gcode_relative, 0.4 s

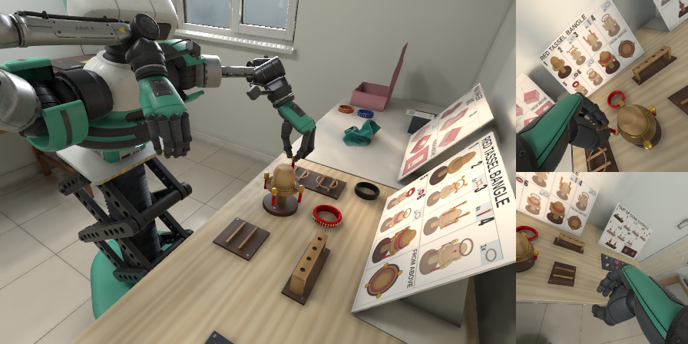R 373 -109 224, 0 0 -100, 91 -42 0, 23, tips 15 28 125, 21 66 125, 4 66 125, -13 67 122, -28 68 109. L 534 148 139, 0 -2 -100, -100 1 0, 5, tips 15 -35 124, 21 -55 125, 4 -56 125, -12 -50 122, -28 -52 110. Base. Camera 765 -470 503, -40 73 -55, 86 51 6

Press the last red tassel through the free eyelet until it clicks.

T1 G91 G1 X0.0 Y0.0 Z0.0 A0.0 B0.0 C0.0 S23.5
T2 G91 G1 X-0.6 Y0.2 Z-20.9 A0.0 B0.0 C0.0 S0.0
